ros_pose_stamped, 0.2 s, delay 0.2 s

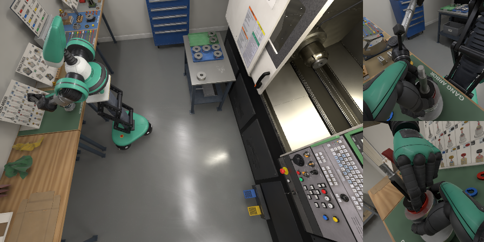R 395 -11 76, -31 88 -37, 94 33 0, 70, tips 15 6 125, 20 90 125, 4 91 126, -13 91 121, -27 88 110. L 395 -17 124, -45 21 -86, 42 91 1, 29, tips 17 -15 125, 15 -74 125, 7 -45 62, -10 -42 56, -22 -42 51. Base. Camera -684 943 1361, -4 -43 -90, -99 13 -2
right_pose: {position: {x: 0.3947, y: -0.0112, z: 0.0762}, orientation: {x: -0.479, y: -0.675, z: -0.323, w: 0.458}}
right_gripper: {position: 0.0700}
right_thumb: {thumb_x: 0.0154, thumb_y: 0.0057, thumb_z: 0.1245}
right_index: {index_x: 0.0205, index_y: 0.0901, index_z: 0.1253}
right_middle: {middle_x: 0.0042, middle_y: 0.0912, middle_z: 0.1256}
right_ring: {ring_x: -0.0125, ring_y: 0.0911, ring_z: 0.1213}
right_little: {little_x: -0.0273, little_y: 0.0880, little_z: 0.1096}
left_pose: {position: {x: 0.3949, y: -0.0172, z: 0.1238}, orientation: {x: -0.206, y: -0.943, z: -0.058, w: 0.254}}
left_gripper: {position: 0.0292}
left_thumb: {thumb_x: 0.0166, thumb_y: -0.0154, thumb_z: 0.1247}
left_index: {index_x: 0.0147, index_y: -0.0740, index_z: 0.1250}
left_middle: {middle_x: 0.0065, middle_y: -0.0454, middle_z: 0.0624}
left_ring: {ring_x: -0.0099, ring_y: -0.0423, ring_z: 0.0561}
left_little: {little_x: -0.0220, little_y: -0.0419, little_z: 0.0507}
base: {forward: 0.0000, left: 0.0000, turn_left: 0.000}

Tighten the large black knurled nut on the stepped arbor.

right_pose: {position: {x: 0.3965, y: -0.0117, z: 0.0769}, orientation: {x: -0.480, y: -0.674, z: -0.322, w: 0.460}}
right_gripper: {position: 0.0547}
right_thumb: {thumb_x: 0.0164, thumb_y: 0.0237, thumb_z: 0.1235}
right_index: {index_x: 0.0205, index_y: 0.0821, index_z: 0.1263}
right_middle: {middle_x: 0.0042, middle_y: 0.0876, middle_z: 0.1255}
right_ring: {ring_x: -0.0125, ring_y: 0.0871, ring_z: 0.1223}
right_little: {little_x: -0.0273, little_y: 0.0901, little_z: 0.1088}
left_pose: {position: {x: 0.3938, y: -0.0178, z: 0.1237}, orientation: {x: -0.263, y: -0.928, z: -0.077, w: 0.253}}
left_gripper: {position: 0.0145}
left_thumb: {thumb_x: 0.0143, thumb_y: -0.0345, thumb_z: 0.1215}
left_index: {index_x: 0.0177, index_y: -0.0580, index_z: 0.1220}
left_middle: {middle_x: 0.0065, middle_y: -0.0454, middle_z: 0.0623}
left_ring: {ring_x: -0.0100, ring_y: -0.0425, ring_z: 0.0559}
left_little: {little_x: -0.0216, little_y: -0.0419, little_z: 0.0506}
base: {forward: 0.0000, left: -0.0001, turn_left: 0.000}
